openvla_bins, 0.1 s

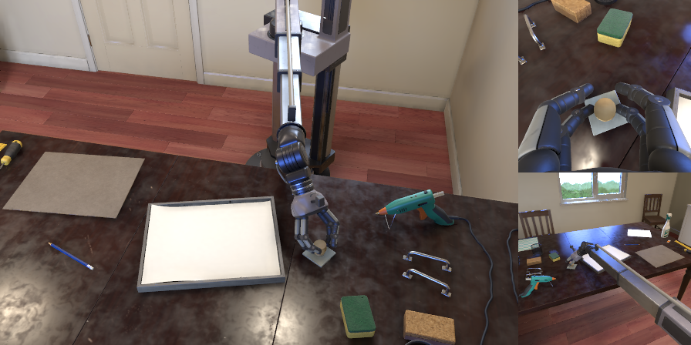R 168 194 1263, 33 95 1, -89 31 -34, 30, tips 18 -23 147, 18 23 147, -18 24 147, -18 -23 147. Camera 1025, -1 -75 -66

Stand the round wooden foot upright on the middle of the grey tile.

128 128 128 128 128 128 101 128 128 128 128 128 128 128 130 128 128 126 128
